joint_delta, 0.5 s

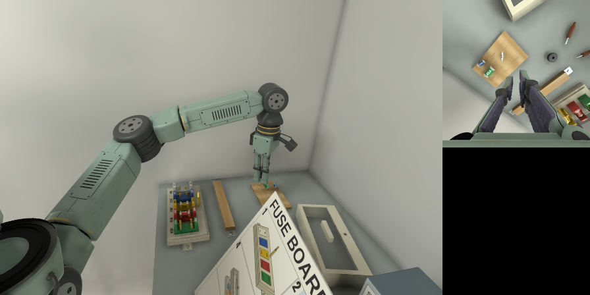R joints -47 107 81 72 75 104 39, 805 84 108, -1 0 -100, -93 -37 1, 12. Torso joints 581. Base. Camera 336 -334 524, 53 71 -46, 81 -59 2

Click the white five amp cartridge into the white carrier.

R586468536394544475623500 B500500500
